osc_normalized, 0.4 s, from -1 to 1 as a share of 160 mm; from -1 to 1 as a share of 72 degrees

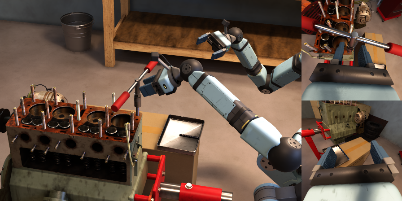R 571 -180 986, 66 75 -7, 72 -61 33, 94. L 724 408 1121, 86 -4 -51, -6 -100 -1, 39. Camera 440 1823 2032, 16 -82 -56, -98 -20 2

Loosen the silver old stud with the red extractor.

[0.000, 0.000, 0.000, 0.000, 0.000, 0.000, -1.00, 0.036, 0.208, 0.328, 0.139, 0.202, -0.219, -0.99]
